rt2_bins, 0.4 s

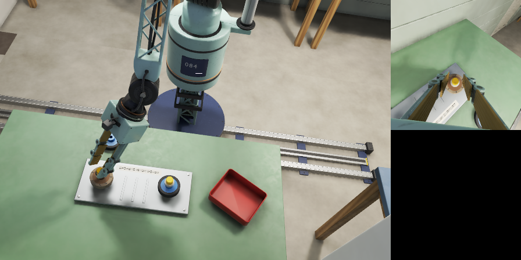R 788 -270 127, 36 -39 -85, -74 -68 0, 47. Camera 1328 -9 1171, -58 3 -82, -9 99 11

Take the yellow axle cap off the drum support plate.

0 128 128 116 128 128 128 201
